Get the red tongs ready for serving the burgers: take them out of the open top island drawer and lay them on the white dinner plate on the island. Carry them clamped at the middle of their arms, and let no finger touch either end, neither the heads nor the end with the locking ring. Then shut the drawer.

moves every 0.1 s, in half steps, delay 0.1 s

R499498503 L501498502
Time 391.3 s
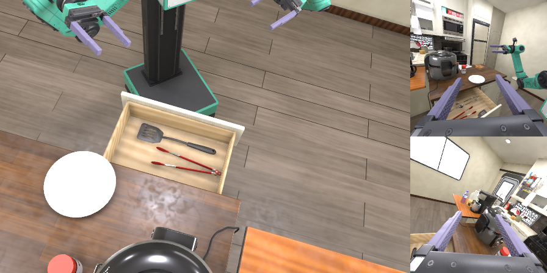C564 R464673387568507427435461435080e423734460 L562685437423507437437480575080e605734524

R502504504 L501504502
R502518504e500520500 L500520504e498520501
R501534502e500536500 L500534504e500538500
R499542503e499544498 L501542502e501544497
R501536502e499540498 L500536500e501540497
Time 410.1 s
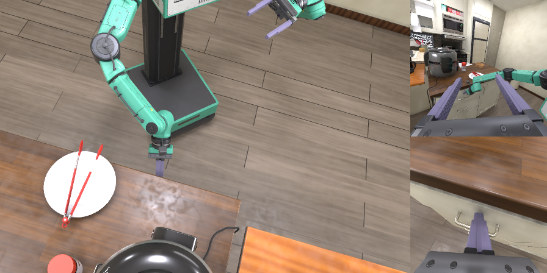C564 R494806344500571429400500500000e447729430 L562695438423507437437480575080e605744524

hold
hold
hold
hold
R506490519
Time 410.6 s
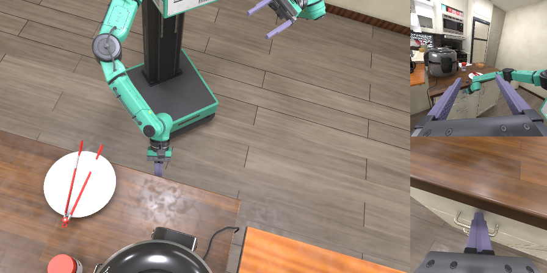C564 R493806342500571429400500501000e448729430 L562695438423507437437480575080e605744524

R513482545500498500540
R518478566500498500540
R520474576500500500540
R521474578500500500540
R521476574501500502533
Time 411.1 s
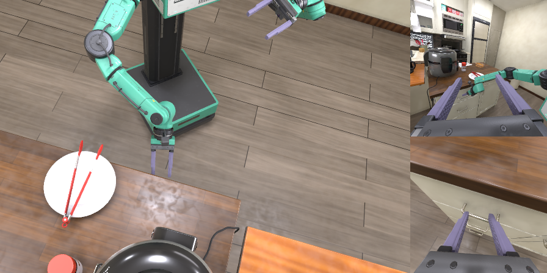C564 R496801354500571429400500500046e441726432 L562695437423507437437480575080e605744524

R517480565
R513484551
R508490529
R503496512
hold
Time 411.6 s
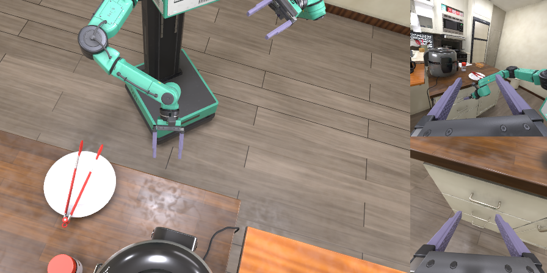C564 R500797368500571429400500500079e438725434 L562695438423507437437480575080e605744524

hold
hold
hold
R498498501
hold
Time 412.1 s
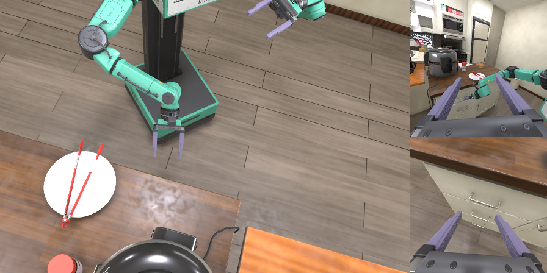C564 R500797368500571429400500500079e438725434 L562695437423507437437480575080e605744524

hold
hold
hold
hold
hold
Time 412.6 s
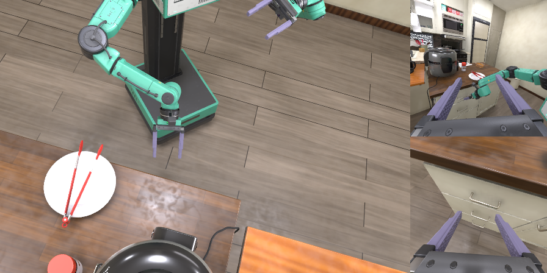C564 R500797368500571429400500500079e438725434 L562695437423507437437480575080e605744524

done
